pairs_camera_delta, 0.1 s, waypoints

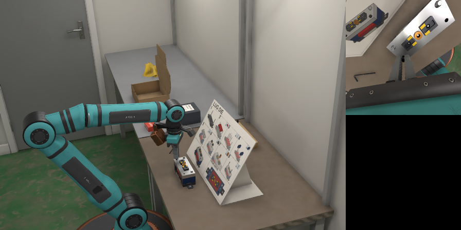R 16 181 1887, 7 89 45, -26 46 -85, 8. Base. Camera 1108, -6 -89 -46

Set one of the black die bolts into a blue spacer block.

position x=+0 y=+6 z=+3 grip=-8 | base forward=+1 left=-1 turn_left=+0.0
